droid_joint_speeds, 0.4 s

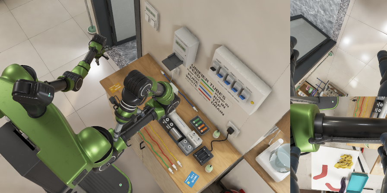R joints 8 80 133 5 107 -5, 236 -259 1521, 0 1 -100, 100 0 0, 126, tips 0 -74 146, 12 74 147, -12 74 147. L joints 18 36 58 -13 -103 -16, 689 435 941, 45 17 -88, -89 4 -45, 126, tips 0 75 145, 12 -74 147, -12 -74 147. Torso joints 725. Base. Camera -34 -592 2511, 36 32 -87, 64 -77 -1

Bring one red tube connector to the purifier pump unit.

[-0.05, -0.01, -0.01, -0.03, 0.02, 0.03, 0.00, 0.000, 0.000, 0.000, 0.000, 0.000, 0.000, 0.000, 0.000, 0.000, 0.01, 0.03, -0.06, 0.00, 0.03, 0.00, 0.00, 0.000, 0.000, 0.000, 0.000, 0.000, 0.000, 0.000, 0.000, 0.000, 0.000, -0.007, -0.069, -0.105]
